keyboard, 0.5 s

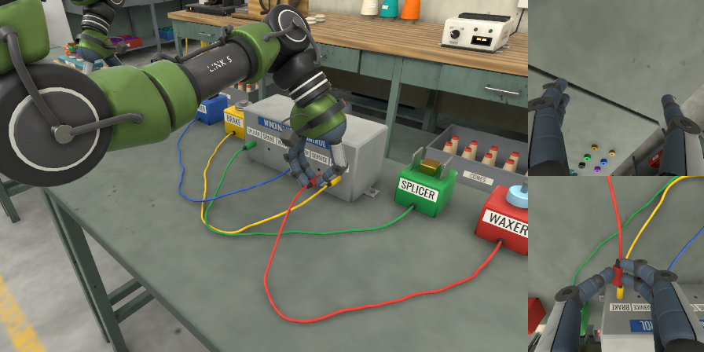R 79 344 530, 2 100 5, -81 -1 58, 6, tips 0 -10 143, 12 13 146, -12 13 146. L -419 315 928, 0 100 0, -35 0 -94, 126, tips 0 75 145, 12 -74 147, -12 -74 147. Base. Camera 1304, -1 54 84, 100 3 0

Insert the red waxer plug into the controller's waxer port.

R> a66 f15 w85 q1 x6
